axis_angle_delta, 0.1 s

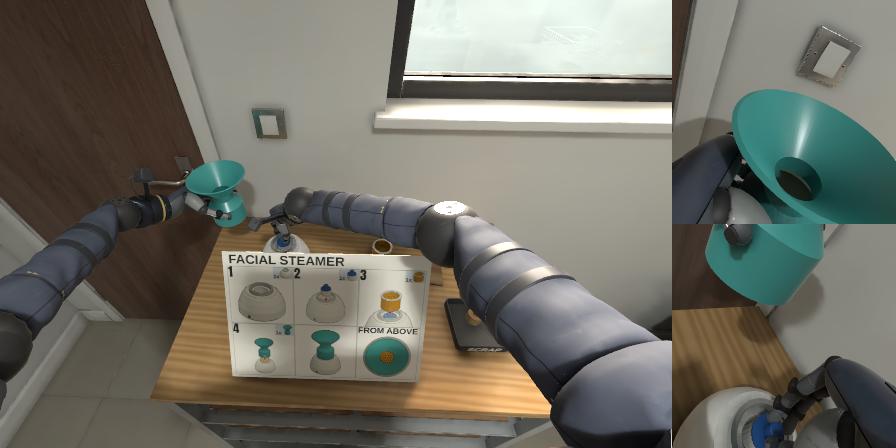R 704 8 122, 2 3 -100, 95 32 3, 7, tips 15 35 124, 24 58 126, 6 56 124, -10 43 56, -22 42 51. L 733 128 238, -9 -87 -48, -99 10 0, 72, tips 15 -6 124, 21 -93 125, 4 -94 125, -13 -95 122, -28 -90 109. Base. Head -12 45. Camera 130 -16 729, 69 -15 -71, -21 -98 0

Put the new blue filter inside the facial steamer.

right position: 0.0 0.0 -1.0; gripper: 0.0; thumb: 0.3 1.0 -0.3; index: -0.2 -0.9 -0.3; middle: 0.0 -0.2 -0.1; ring: 0.0 0.0 0.0; little: 0.1 -0.1 0.1
left position: 0.0 0.0 0.0; gripper: 5.8; thumb: 0.3 -4.8 -1.2; index: 0.0 2.9 -0.2; middle: 0.1 1.6 -0.2; ring: 0.1 0.8 0.0
base: 0.0 0.0 0.0
head: 0.1 -0.1
